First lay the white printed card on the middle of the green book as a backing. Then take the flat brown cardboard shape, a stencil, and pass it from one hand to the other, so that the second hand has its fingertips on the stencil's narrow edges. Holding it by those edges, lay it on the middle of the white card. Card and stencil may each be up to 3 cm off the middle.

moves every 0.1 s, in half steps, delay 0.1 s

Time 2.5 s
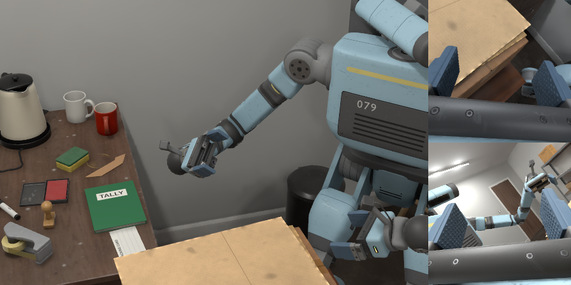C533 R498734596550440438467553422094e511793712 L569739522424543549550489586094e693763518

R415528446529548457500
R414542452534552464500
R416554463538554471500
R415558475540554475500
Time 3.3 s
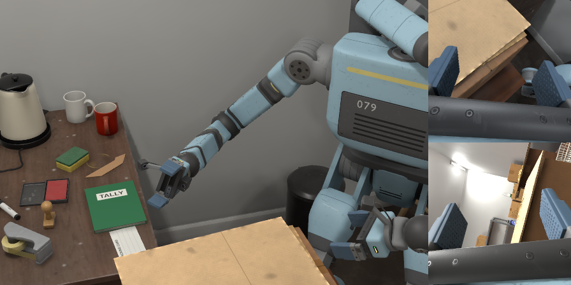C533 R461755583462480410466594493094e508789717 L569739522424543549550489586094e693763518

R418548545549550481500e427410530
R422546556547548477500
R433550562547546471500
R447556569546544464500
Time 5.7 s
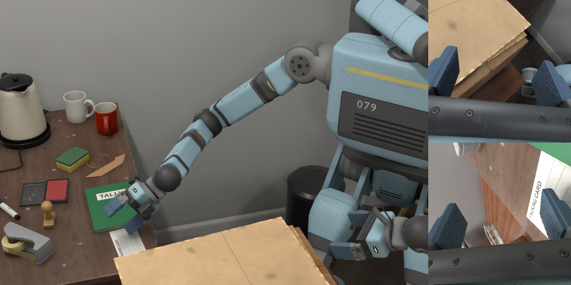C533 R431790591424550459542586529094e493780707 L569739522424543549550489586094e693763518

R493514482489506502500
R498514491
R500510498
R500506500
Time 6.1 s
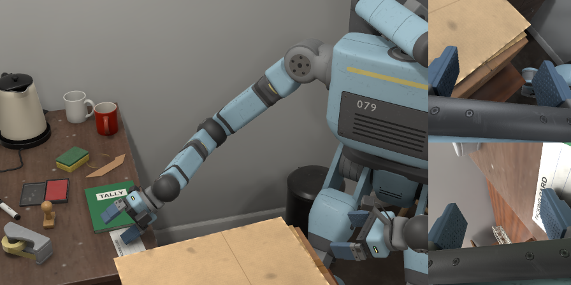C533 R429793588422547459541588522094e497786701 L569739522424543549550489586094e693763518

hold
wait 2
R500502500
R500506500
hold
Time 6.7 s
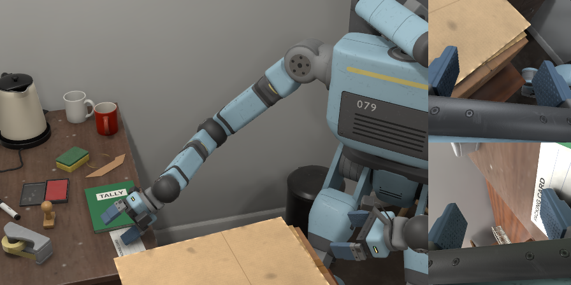C533 R429794588422547459541588522094e497786701 L569739522424543549550489586094e693763518

hold
hold
R500504500
R500506500
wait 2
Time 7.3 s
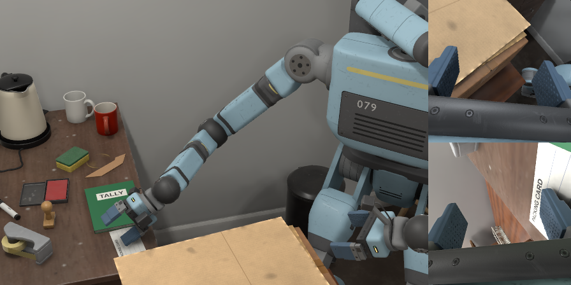C533 R429794588422547459541588522093e497786701 L570739522424543549550489586094e693763518

R508506502
R518506502
R528506502
R535506501
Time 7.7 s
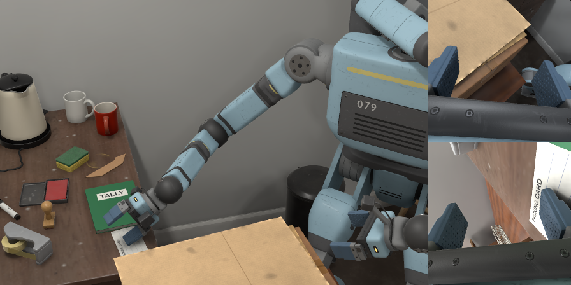C533 R432794588421546459541589522093e498786701 L570739522424543549550489586094e693763518

R536506501
R538506504
R538506504
R536506501
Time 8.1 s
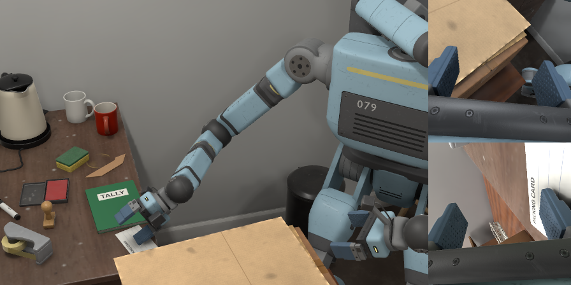C533 R439794589421546459541589521093e500788703 L570739522424543549550489586094e693763518

R531508500
R524508501
R514506501
hold
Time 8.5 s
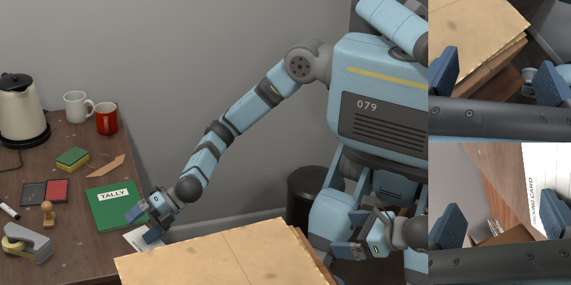C533 R445794589421546459541589522093e503790704 L570739522424543549550489586094e693763518

hold
R506506501
R512506502
R516506503
R514506503
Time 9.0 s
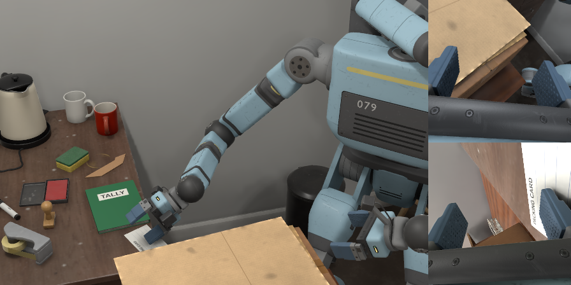C533 R446794589421546459541589522093e503790705 L570739522424543549550489586094e693763518

R509506504
hold
R502506500
hold
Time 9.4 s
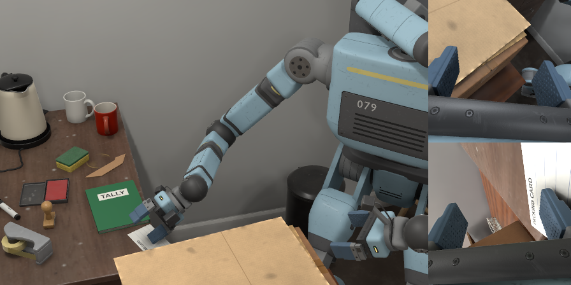C533 R448794590421546459541589521093e504790706 L570739522424543549550489586094e693763518

R500504500
R504496501
R512488502
R531486508500498500500
R550488514500494500500
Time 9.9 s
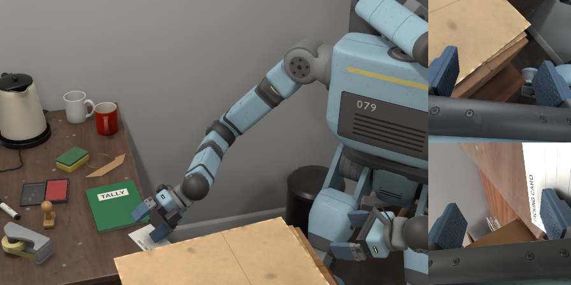C533 R450793590422547459541588522094e504790706 L569739522424543549550489586094e693763518

R568494516500492500500
R572500518498492502500
R556514517492492511500
R535526517488492520500
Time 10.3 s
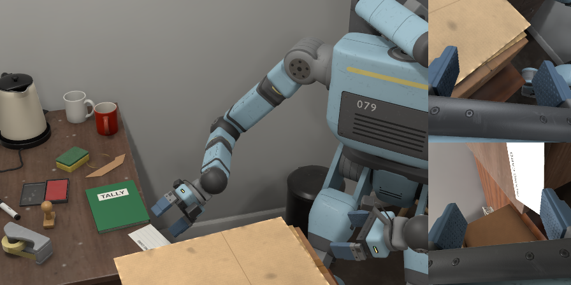C533 R463792594424546455540589523094e508791712 L569739522424543549550489586094e692763518

R523534517485492524500
R515534515483494525500
R513534515480494527500
R516536513482492527500
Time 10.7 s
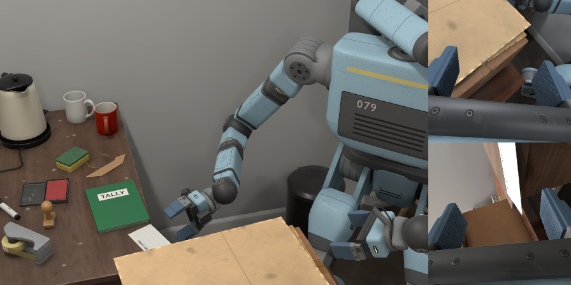C533 R469798597420527446523596515094e518794721 L569739522424543549550489586094e693763518

R514534513485494526500
R512528513485496522500
R508520510489496514500
R505512505494496509500
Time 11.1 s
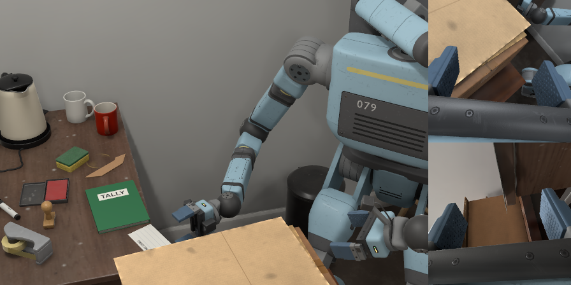C533 R472806601420503440503600502094e533799725 L569739522424543549550489586094e693763518

R502506502
R502502500500500502500
hold
hold
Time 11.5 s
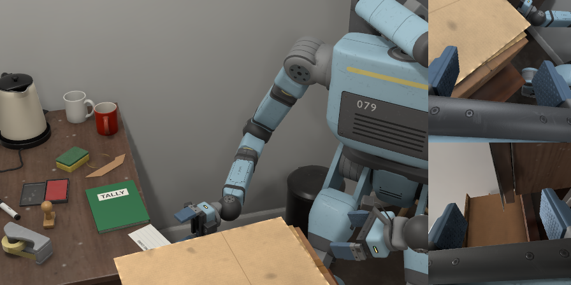C533 R473807601421500439500600500094e536800726 L569739522424543549550489586094e693763518

R487500495500500500460
R474498489500500500460
R463498482500500500460
R457498479500500500460
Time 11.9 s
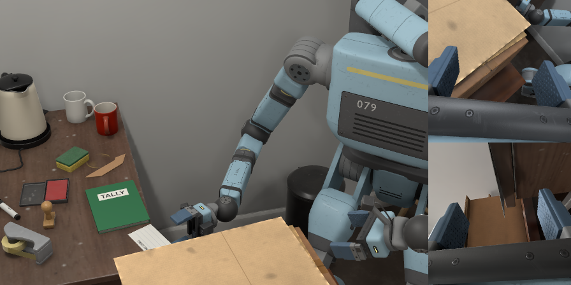C533 R469807599421500439500600500078e534800724 L569739522424543549550489586094e693763518

R463500482500500500463
R474500485
R482500488
R488498489
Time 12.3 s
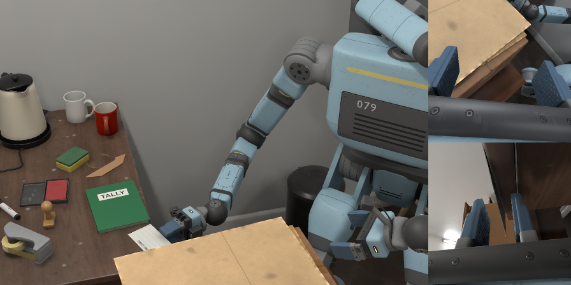C533 R462807595421499439500600500030e530800719 L569739522424543549550489586094e693763518

R493500495
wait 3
R500500500500500500470
hold
hold
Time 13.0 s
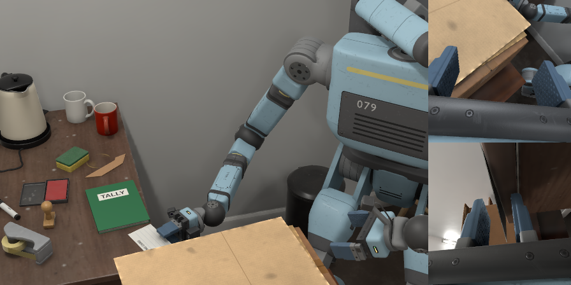C533 R460807594421500439500600500030e528801717 L569739522424543549550489586094e693763518

hold
hold
hold
hold
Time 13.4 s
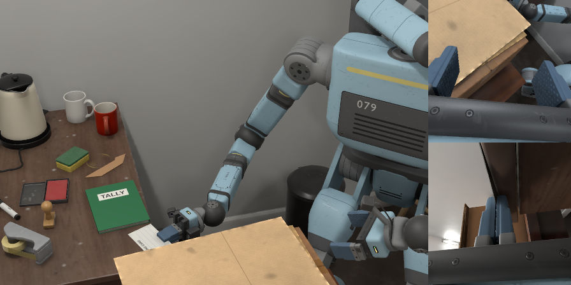C533 R460807594421500439500600500000e528801717 L569739522424543549550489586094e693763518

hold
R500488500500502498500
R502474502503504495500
R501452504504506491500
R499436506506508489500
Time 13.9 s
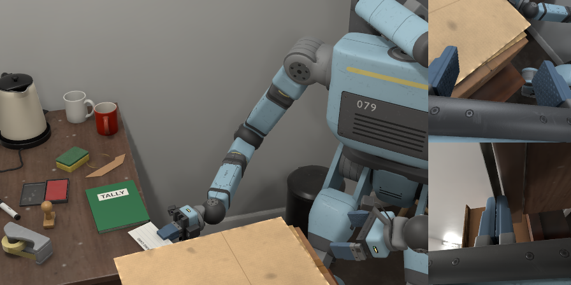C533 R460804595420502440502600501000e527800718 L569739522424543549550489586094e693763518

R488434518509510485500
R476444536510512482500e442456525
R459464553510512480500e444448538
R444484566513512478500e455446544
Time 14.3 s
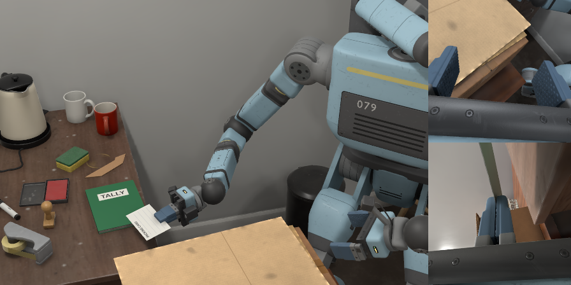C533 R458791599416514447513599506000e517793721 L569739522424543549550489586094e693763518

R438494573513514478500e462444546
R438498575510514480500
R438500575510514480500
R436500573512514480500
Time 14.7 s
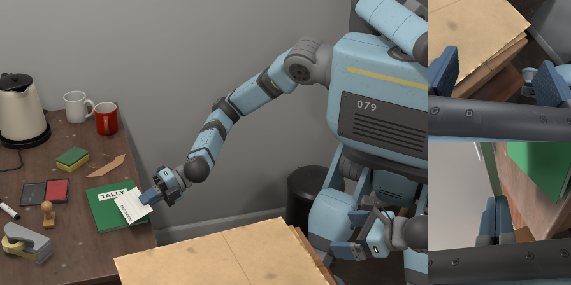C533 R445788614416532457530595513000e508781731 L569739522424543549550489586094e693763518

R440502566512512482500
R446506555509510485500
R461514531504508491500
R478520508
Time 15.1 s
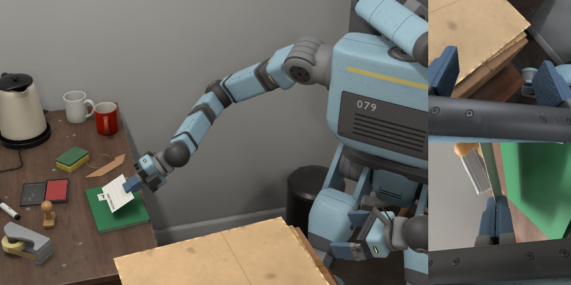C533 R432789629418547468544588517000e503769738 L569739522424543549550489586094e693763518

R490516498
hold
hold
hold
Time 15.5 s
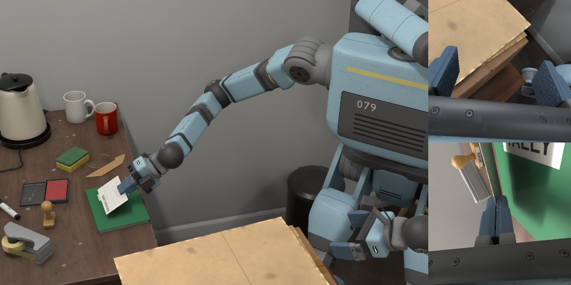C533 R429792630418548469545588516000e502770738 L569739522424543549550489586094e692763518

R504510501
R506520499500500502500
R504522499
R502518500500500502500
